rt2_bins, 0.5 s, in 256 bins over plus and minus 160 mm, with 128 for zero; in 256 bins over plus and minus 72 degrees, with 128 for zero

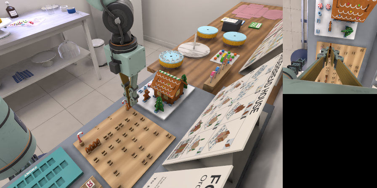R 509 -484 999, 1 -1 -100, -1 -100 1, 7. Base. Camera 178 -880 1494, 52 53 -67, 67 -74 -6

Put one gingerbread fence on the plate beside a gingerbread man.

0 227 155 154 128 124 129 244 128 128 128
